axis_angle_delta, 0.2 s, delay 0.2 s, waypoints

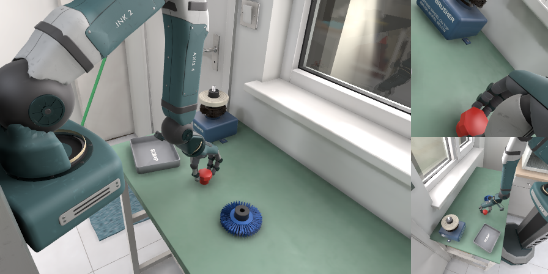R 451 -43 37, 0 0 -100, 99 -15 0, 39, tips 15 20 124, 22 73 126, 4 73 126. Camera -122 -455 625, 68 49 -55, 60 -80 3

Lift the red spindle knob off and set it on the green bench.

position: -0.1 0.0 -0.2; rotation: 0.45 0.01 0.89 0.4; gripper: 2.4; thumb: 0.2 2.2 -0.5; index: -0.1 -1.4 -0.3; middle: 0.0 -0.8 -0.3
